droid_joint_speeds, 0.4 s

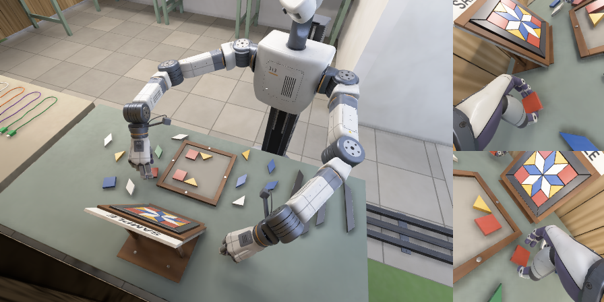R joints 75 45 -67 72 85 -62 -14, 691 -272 38, 0 0 -100, 81 58 0, 53, tips 15 13 124, 24 81 125, 6 81 125, -10 40 66, -21 39 60. L joints 84 20 -74 37 96 -63 -37, 767 166 44, 0 0 -100, -66 75 0, 39, tips 15 -19 124, 24 -73 125, 6 -74 125, -9 -40 60, -21 -39 55. Torso joints 609. Base. Camera 972 234 786, -54 -31 -78, -53 85 3

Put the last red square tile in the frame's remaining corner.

[0.00, 0.00, 0.00, -0.01, 0.01, 0.00, -0.01, 0.45, 0.000, 0.000, 0.000, 0.000, 0.000, 0.000, 0.000, 0.000, 0.000, 0.000, 0.000, 0.000, 0.000, 0.000, 0.000, 0.16, 0.37, -0.46, 1.27, -0.68, 0.26, 1.97, 0.74, -0.002, 0.000, 0.000, 0.000, 0.000, 0.000, 0.000, 0.000, 0.000, 0.000, -0.002, -0.003, 0.000, -0.001, -0.003, -0.002, 0.000, 0.000, 0.000]
